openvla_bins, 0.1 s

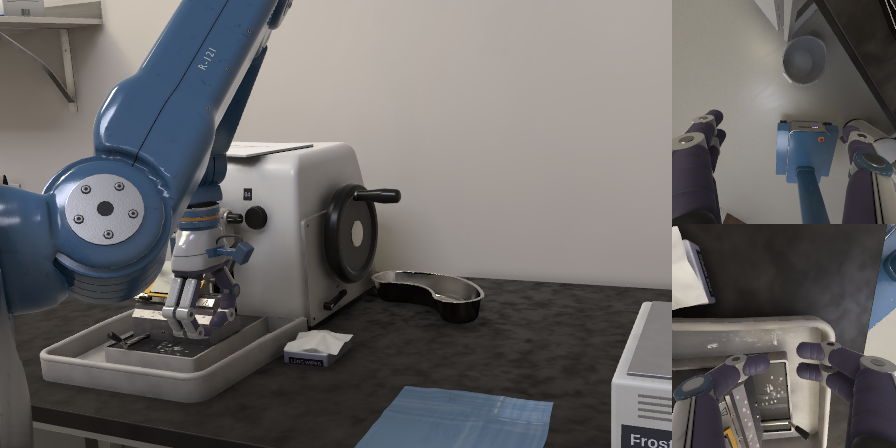R -173 148 1102, 6 98 18, -47 18 -86, 25, tips 0 -23 129, 12 20 130, -12 20 130. L -780 161 1087, 6 98 19, 95 -12 30, 126, tips 0 75 145, 12 -74 147, -12 -74 147. Camera 416, -6 -98 -19

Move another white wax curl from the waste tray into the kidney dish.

130 129 132 129 129 128 49 128 127 128 128 127 128 128 127 128 128 128 128 128 128 128 255 128 128 128 128 128 128 128 128 128
